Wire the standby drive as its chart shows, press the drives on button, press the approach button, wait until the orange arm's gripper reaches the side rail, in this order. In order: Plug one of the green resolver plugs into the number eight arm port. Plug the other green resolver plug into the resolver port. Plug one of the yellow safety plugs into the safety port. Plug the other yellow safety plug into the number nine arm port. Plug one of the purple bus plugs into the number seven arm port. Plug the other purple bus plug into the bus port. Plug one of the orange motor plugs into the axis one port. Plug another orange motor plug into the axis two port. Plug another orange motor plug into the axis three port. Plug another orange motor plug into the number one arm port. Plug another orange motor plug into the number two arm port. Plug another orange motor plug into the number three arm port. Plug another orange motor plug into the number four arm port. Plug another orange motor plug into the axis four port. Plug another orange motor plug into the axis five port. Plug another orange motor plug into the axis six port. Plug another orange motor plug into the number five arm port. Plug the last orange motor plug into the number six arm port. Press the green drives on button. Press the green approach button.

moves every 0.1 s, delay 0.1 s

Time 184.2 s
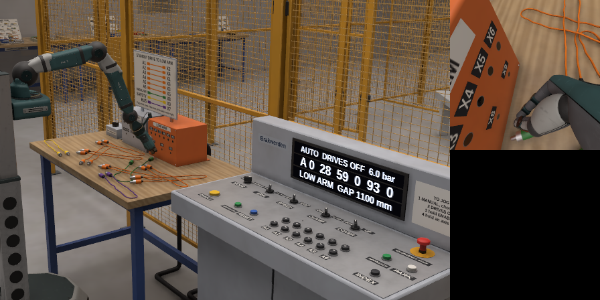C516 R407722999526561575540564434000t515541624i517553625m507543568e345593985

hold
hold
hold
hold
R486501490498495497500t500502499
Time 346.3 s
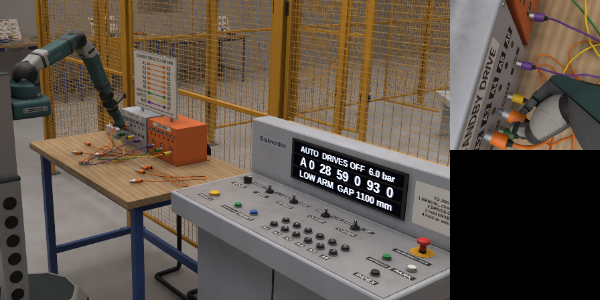C516 R357707999506554584533579448007t518531624i515561625m507545563e314583999

hold
R500502500504498495500
R501502500508496491500
R500501499506497493500t500512496i502488496
Rt500510497i502489497
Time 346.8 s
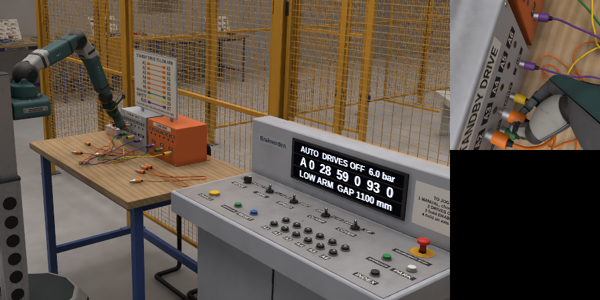C516 R357707999506549587539579453007t518531624i515560625m507545563e315583999

hold
hold
R501500501
R502499501
R503499502
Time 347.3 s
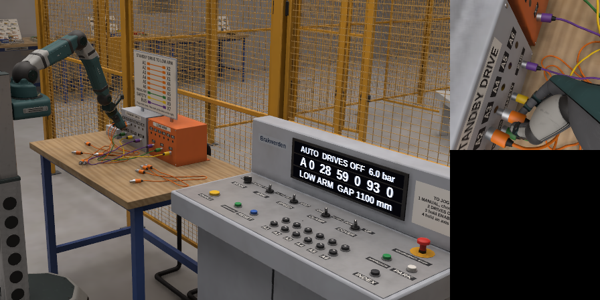C516 R357707999506547588542579455007t517531624i516561626m507545563e315584999

R504499503499500500500
R503500502
hold
Rt502513497i502486495
Rt502515496i502483494
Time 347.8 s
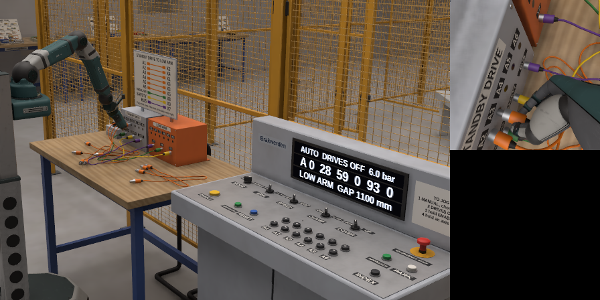C516 R359707999506547588542579455007t516531624i516561626m507545563e315584999

Rt502519494i503480492
R499500500t503521492i504478491
R497500498t504524491i505475489
R496500497t503521493i504478491
R495499497500500500500t501512496i502485495
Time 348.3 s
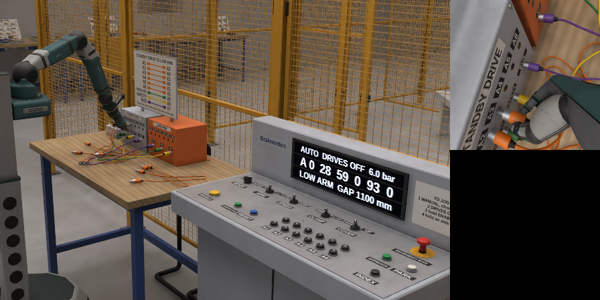C516 R358707999506547588542579455006t517532624i515560625m507545563e315584999

R497500497t501509497i502489496
hold
hold
hold
R501500501499502502500
